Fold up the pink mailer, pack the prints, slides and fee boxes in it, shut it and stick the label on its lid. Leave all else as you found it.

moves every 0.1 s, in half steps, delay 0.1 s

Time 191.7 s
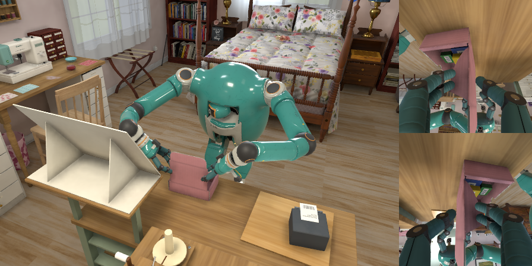C532 R470689491566574492512500599032t500476646i512524647m488526647e422665567 L508688477446574539443501418034t500525645i512476647m488474647e604661491

R504500505t500506500i500494500 L496502507500496500500t500495500i500505500
R504500505500506500500t500506500i500494500 L496502507500494500500t500495500i500505500
R505500503501508498500t500506500i500494500 L494500506500492500500t500495500i500505500
R506500501501510498500t500506500i500494500 L495500504500492500500t500501500i500506500
R505500498500510500500t500501500i500494500 L494500503499490502500i500505500
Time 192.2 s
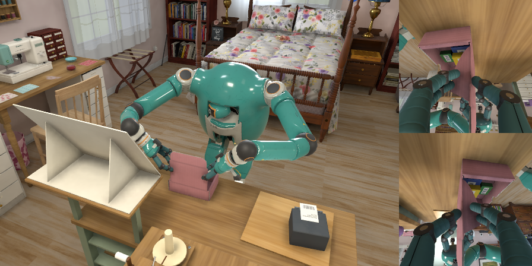C532 R471689491566574489517499599019t500485646i512515647m488527647e420666569 L507688479444575536446501416024t500518645i512483647m488473647e605661491

R505498498500510500500i500493499e493498510 L494500503500488500500t500502500i500506500
R505500498500510500500t500503499i500497499m500498500e491496509 L495500502500490500500i500506500
R504500497500510500500t500513495i500493497m500492498 L496500500500492500500t500498499i500502499m500502499
R504500497500508500500t500521490i500488494m500487496 L497500501500492500500t500489496i500507497m500508498
R504500497498506499500t500523489i500483492m500484495 L497500501500492500500t500482493i500512494m500514496
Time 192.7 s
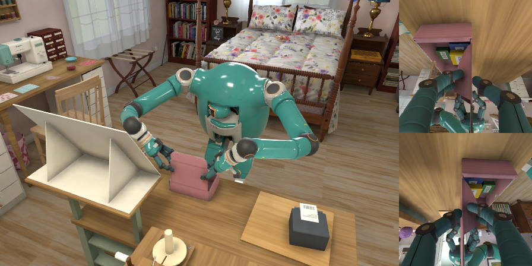C532 R472689491564574483527499596011t500489645i512511647m488524646e418666571 L506688479441575531454500411021t500519645i512489647m488474646e608661492

R503500499500506500500t500518491i500482491 L498502499500494500500t500480491i500515492m500516495
R498500499500506500500t500516492i500479490m500492498 L498502499500496500500t500489495i500513494m500508498
Ri500477489m500496499 L501500498500496500500t500493497i500514494m500502500
Lt500493498i500514495m500503500
Lt500491497i500515494m500505499
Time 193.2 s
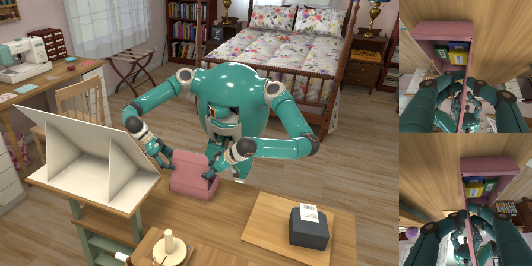C532 R473689490564574480531499595000t500496643i512510647m488515644e418666572 L505688479439574528459501409003t500509642i512493645m488487643e608662492

Lt500489495i500515493m500506498
Li500515492
Rt500514493i500479490m500496499 Lt500488495i500516493m500506498
R499500502t500506497i500490496m500498499 Lt500494498i500507497m500503499
Rt500499500i500501500m500501500 Lt500501500i500499500m500499500
R500500504497502501500t500498500i500502500m500502500 L503500504497500501500t500502500i500498500m500498500
R502500508494502503500t500498500i500503500m500503500 L505500507494498503500t500503500i500497500m500497500
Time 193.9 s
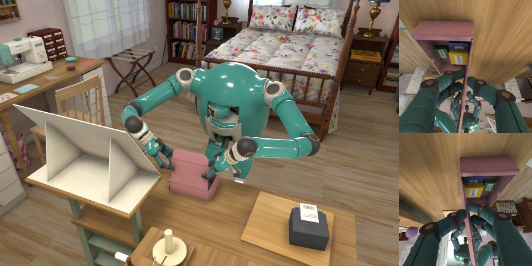C532 R473689491564574479531500595003t500494644i512511647m488516644e418666572 L506688479439574527459500409004t500510643i512492646m488488644e608662492

R505500512489502503500t500498499i500503499m500503500 L507500513488498505500t500503499i500497499m500496500e526498507
R509502516486504504500t500487500i500511499m500511501 L509500516486496506500t500510500i500486499m500488501e532494508
R508502518486506504500t500480500i500518499m500523501 L509502516488496505500t500522501i500479500m500477502e532496508
R508502515489504503500t500471500i500521500m500529501 L509502514491496504500t500531501i500473501m500469502
R503502511492504502500t500480501m500525500 L506500510494496503500t500533500i500472501m500459499
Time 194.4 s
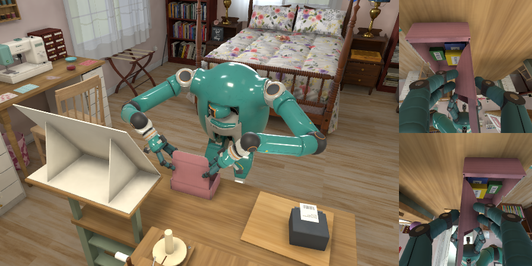C532 R474690494560574469534511593034t500477644i512525646m488533646e415668579 L508689483435574518462489408038t500528644i512476646m488470645e615661494

R502502510497504501500t500490501i500508500m500510500 L505500507t500526500i500470500m500468499
R501500507500504500500m500497501 L505500507499498502500t500523501i500470500m500474500
R501500507500504500500t500501500m500491501 L506502506500496500500t500521502i500472500m500490502
R498502508500504500500m500490500 L507502504500494500500t500516500m500495501
R495502509500504500500m500491500 L510500503500494500500m500497500
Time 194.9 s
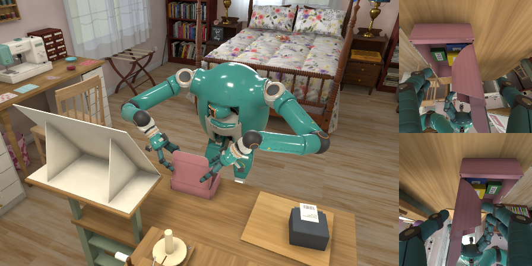C532 R474690497558574465538514591059t500463645i512536646m488541647e413669583 L510689484434574513466486407126t500572646i512428647m488429647e620661495

R485500510499506497500 L519500499500494500500t500504499
R476500515499510497500m500497500 L531500494501492503500t500502500
R466498518499516497500 L539498491501484503500
R460494519499522497500 L543494487501476503500
R456484519501528498500 L544490485504468505500
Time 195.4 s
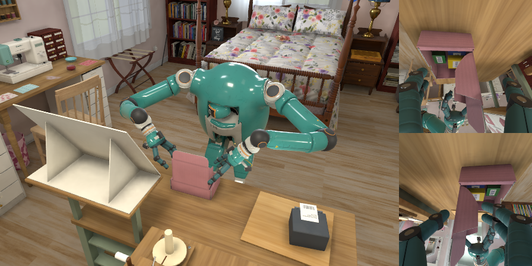C532 R467690501554572457550513586056t500463645i512536646m488536646e409668593 L518688482431572505479486403127t500576646i512426647m488426646e630659499

R458474519500532500500 L543488487509462505500
R467452519503522506500 L535490489516462504500
R476430519509508516500 L527498492528466503500
R489416517514494525500 L519504494537470504500
R498408512516484529500 L517508498541472504500
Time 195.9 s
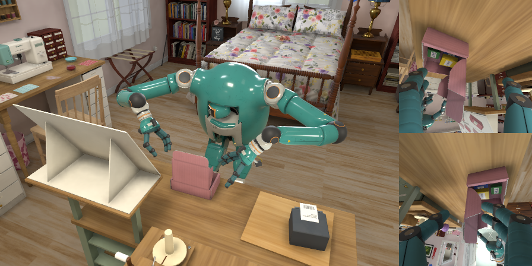C532 R459675506539580454560516579056t500463645i512536646m488536646e405655595 L527687479429570496512507401127t500575646i512426647m488426646e639655504

R517418498519482533500 L516508500541474504500
R538436480519482537500 L514510499541476504500
R562460461514486542500 L513510500543476505500e508498506
R580480448511490542500 L513510500544476503500
R589496448505496541500e587446392 L516510500544476503500
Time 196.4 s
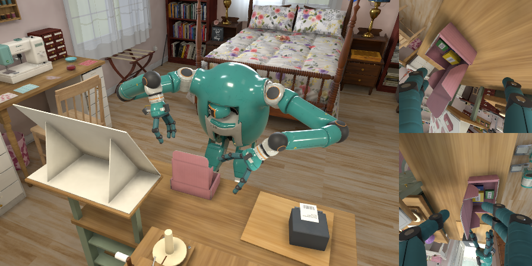C532 R468660501517594470543520588056t500463645i512536646m488536646e413641572 L530689479427568506532542415127t500575646i512426647m488426646e641655506

R592506456498498542500e587442413 L515510501543474505500
R575506470494500533500e569444444 L513508500540474501500
R553506481493500521500e550456466 L511508501540476497500
R528504490494500511500e526472485 L506512501542478493500
R508502498498500504500 L502514501543480487500
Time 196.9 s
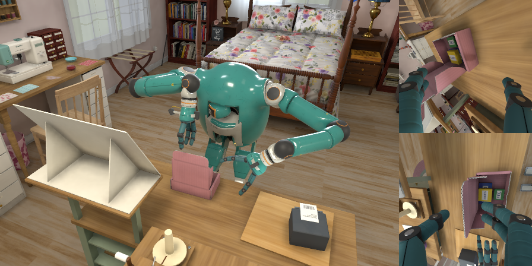C532 R486661491488594469534534588056t500463645i512536646m488536646e435626551 L534692480425565516551571452127t500575646i512426647m488426646e643656507

R500500500 L500512500542482484500
L498514499542482481500
L498514499542480481500
L500514500542480481500
L500514500542482481500
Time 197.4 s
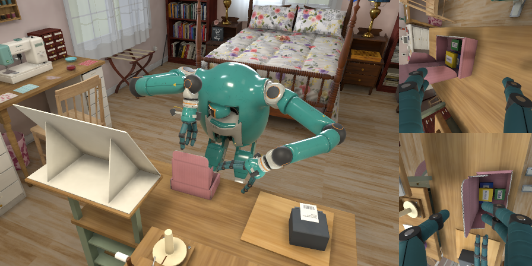C532 R486661491488594469534534588056t500463645i512536646m488536646e435625551 L534695480432568529567573488127t500575646i512426647m488426646e638657504

L500514500542482481500
L500516500542482481500e476502485
L500516500542482481500
L500514500542482481500
L500516500542482481500
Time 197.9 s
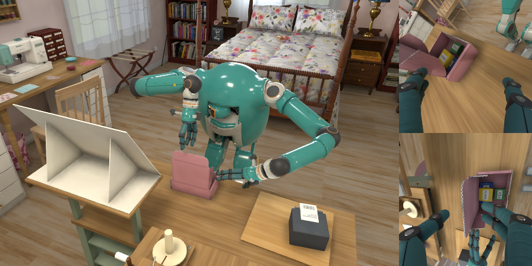C532 R486661491488594469534534588056t500463645i512536646m488536646e435626551 L534699481438565544578556527127t500575646i512426647m488426646e631658500

L502516501542482481500
L502516501542482481500
L500516500542482481500
L500516500542480481500
L499516502538478484500e489508499
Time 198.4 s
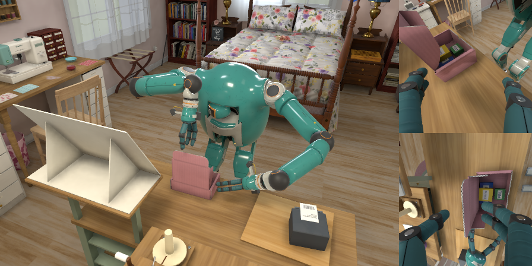C532 R486661491488594469534534588056t500463645i512536646m488536646e435626551 L534703481440555558578524558127t500575646i512426647m488426646e625662498

L498518504534476487500e499508502
L493516505527470492500e520508513
L488518510516462495500
R502498501 L485514510506456497500
L484516512501456498500
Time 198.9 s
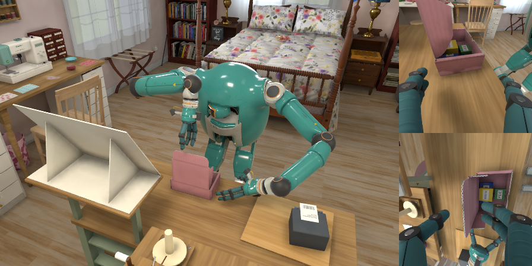C532 R486661491488594469534534588056t500463645i512536646m488536646e435626551 L532708483427547549555499584127t500575646i512426647m488426646e631665501

L487512511499464502500
L492508507499474502500
L495504502500486500500
hold
hold
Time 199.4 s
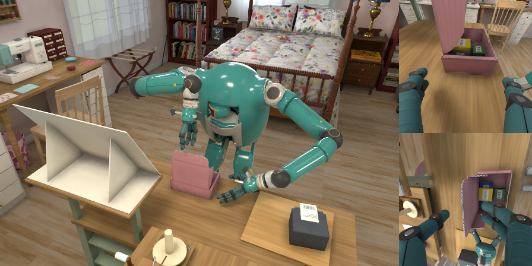C532 R486661491488594469534534588056t500463645i512536646m488536646e435626551 L529710484418547533537499593127t500575646i512426647m488426646e637664505

R498506495505500498500t500501500i500498500m500498500 L497500505
R496512491509502496500t500510500i500490500m500490500 L493502512
R493522487512502495500t500512500i500488500m500488500 L486504518
R492530485514500496500t500512500i500488500m500488500 L478506520
R495534488511500497500t500503500i500498500m500498500 L474506520e487502491
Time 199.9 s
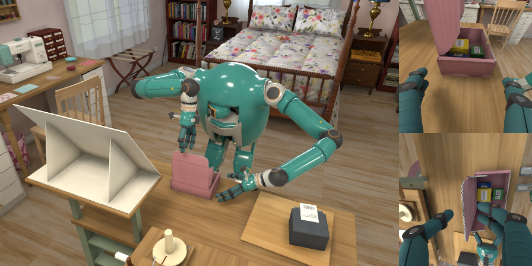C532 R485666489491597477536525590034t500474645i512525647m488526647e436628549 L526711487418547533537499593127t500575646i512426647m488426646e637665505

R498534495t500509497i500493498m500493498 L471506516
R499526497t500502500i500498500m500498500 L468504513
R500516500t500508498i500493498m500493498 L470504513
R500508500t500499502i500500501m500499501 L472504510
R500504500t500503500i500498500m500498500 L475504509
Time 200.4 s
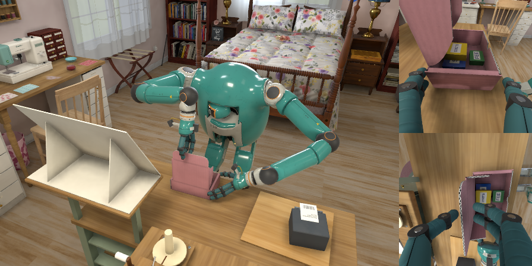C532 R485672488491597479536523591022t500481644i512520645m488520645e436631549 L519712491418547533537499593127t500575646i512426647m488426646e633666503

Rt500497501i500502501m500502501 L480504508
L488502505
Li500501500
L499500502
Li500500499
hold
Rt500503500i500497500m500497500 Lt500495500i500504500m500505501
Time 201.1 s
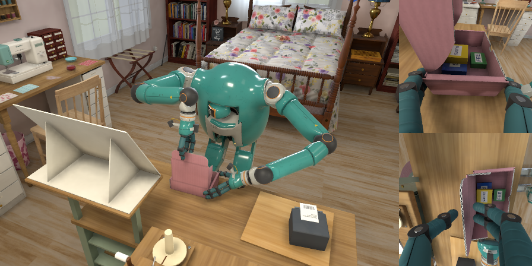C532 R485672488491597479536523590026t500478645i512521646m488521646e436632549 L515713493418547533537499593127t500575646i512426647m488426646e630667502

Rt500504500i500496500m500496500 Lt500489500i500509501m500509501
Ri500496500m500496500 Lt500495502i500504502m500505502
R500498500t500504500i500496500m500496500 Lt500492503i500507503m500507502
Rt500504500i500496500m500496500 Lt500489504i500509503m500508503
Ri500496500m500496500
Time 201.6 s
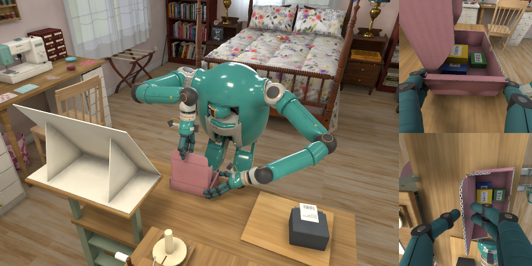C532 R485672488491597479536523590016t500483645i512516646m488516646e436632549 L515713492418547533537499593121t500569647i512431648m488433648e630667502

Rt500504500i500496500m500496500 Lt500488502i500510502m500508502
Rt500504500i500496500m500496500 Lm500509502
Ri500496500m500496500
Rt500504500i500496500m500496500
Rt500504500i500495500m500496500
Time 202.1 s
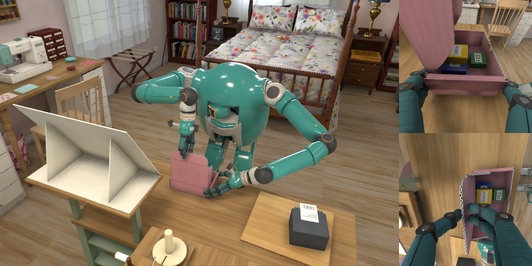C532 R485672488491597479536523590004t500489645i512510646m488510646e436632549 L515713492418547533537499593118t500568647i512433647m488433648e630667502

Ri500495500m500495500
Rt500499500i500499500m500499500 L500500500500502500500
Rt500504498i500497498m500497498
Rt500510496i500494497m500494497
Rt500513494i500492496m500492496
Ri500492496
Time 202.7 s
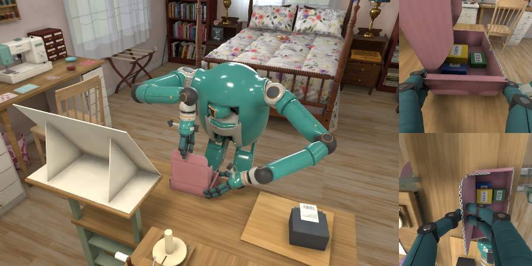C532 R485672488491597479536523590000t500491645i512508646m488508646e436632549 L515713492418547533537500593118t500568647i512432647m488433648e630667502

R500500500i500491496m500491496
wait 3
R500500500497500501500
R497502501492500502500
R497504501484500505500
R495506502476500510500 L500502500
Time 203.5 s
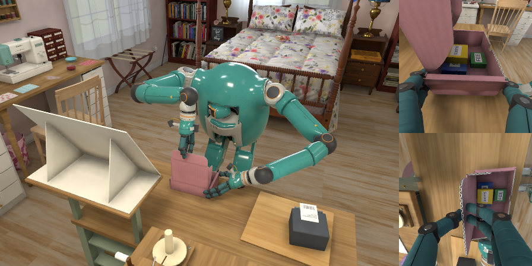C532 R485672488491597476536525590000t500492645i512508646m488508646e435632549 L515713492418547533537500593118t500568647i512432647m488433648e630667502

R494510499468498513500
R492516498466500513500
R491524495463500514500
R489532494463500514500t500513494i500493498m500494498
R490538493465502515500
